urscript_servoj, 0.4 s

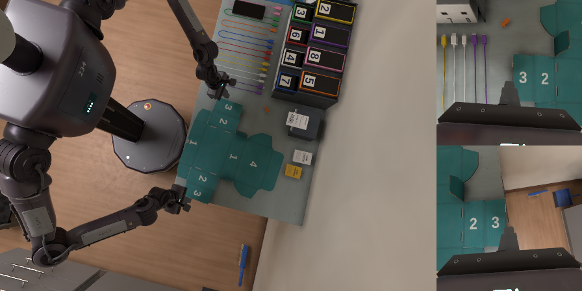R joints 19 56 -55 103 -33 -44 93, 455 -244 63, 41 1 -91, 3 -100 0, 0. L joints 21 56 -57 102 -33 -42 93, 461 245 63, 41 -3 -91, -5 -100 0, 0. Torso joints 929. Base. Camera 551 -105 1246, -4 11 -99, 94 33 -1
servoj([0.3331, 0.9801, -0.9673, 1.7933, -0.5804, -0.7677, 1.6267]) # right
rq_move(255) # right
servoj([0.3654, 0.9841, -0.9950, 1.7761, -0.5784, -0.7368, 1.6167]) # left
rq_move(255) # left
set_torso([0.929])
set_base([0.000, 0.000, 0.0000])

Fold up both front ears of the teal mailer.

servoj([0.2632, 1.0356, -1.0171, 1.9143, -0.5532, -0.8405, 1.7130]) # right
servoj([0.2698, 1.0395, -1.0179, 1.9038, -0.5446, -0.8143, 1.6872]) # left
set_torso([0.928])
set_base([0.000, 0.000, -0.0003])
